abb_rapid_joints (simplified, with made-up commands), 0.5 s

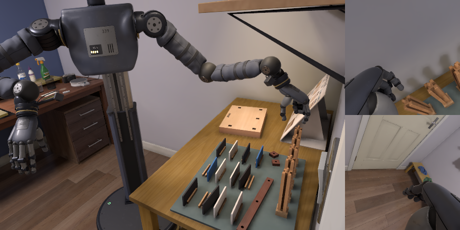R joints 55 58 -79 123 30 -71 73, 483 -207 253, 0 0 -100, 100 0 0, 96, tips 15 -12 123, 21 106 124, 4 106 125, -13 107 122, -28 104 102. L joints -1 42 36 81 23 -70 19, 407 703 225, 0 0 -100, -62 -78 0, 33, tips 15 -14 124, 15 -80 125, 6 -44 74, -10 -40 66, -22 -39 60. Torso joints 852. Base. Camera 1176 178 664, -90 7 -42, 12 99 -9
T_ROB_R: MoveAbsJ [55.4,57.7,-78.8,122.9,29.6,-70.6,72.6], v10, fine, tool0;
T_ROB_R: g_MoveTo 96.0;
T_ROB_R: Set_thumb [14.9,-12.0,123.1];
T_ROB_R: Set_index [21.1,105.6,124.2];
T_ROB_R: Set_middle [3.9,106.3,125.3];
T_ROB_R: Set_ring [-12.5,106.7,121.6];
T_ROB_R: Set_little [-28.1,104.4,102.2];
T_ROB_L: MoveAbsJ [-0.8,41.9,35.7,81.4,23.2,-70.1,18.7], v10, fine, tool0;
T_ROB_L: g_MoveTo 33.4;
T_ROB_L: Set_thumb [15.2,-13.6,124.1];
T_ROB_L: Set_index [15.4,-80.4,124.9];
T_ROB_L: Set_middle [6.2,-43.7,74.2];
T_ROB_L: Set_ring [-9.9,-40.3,65.9];
T_ROB_L: Set_little [-21.5,-39.3,59.7];
Set_torso [852.1];
Set_base [0.0,0.0,0.0];

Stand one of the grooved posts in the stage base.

T_ROB_L: MoveAbsJ [-0.3,42.0,35.8,77.4,23.1,-66.7,17.6], v50, fine, tool0;
T_ROB_L: g_MoveTo 33.8;
T_ROB_L: Set_thumb [15.2,-13.3,124.1];
T_ROB_L: Set_index [15.4,-80.6,124.9];
T_ROB_L: Set_middle [6.2,-43.7,74.3];
T_ROB_L: Set_ring [-10.0,-40.4,65.8];
T_ROB_L: Set_little [-21.3,-39.3,59.7];
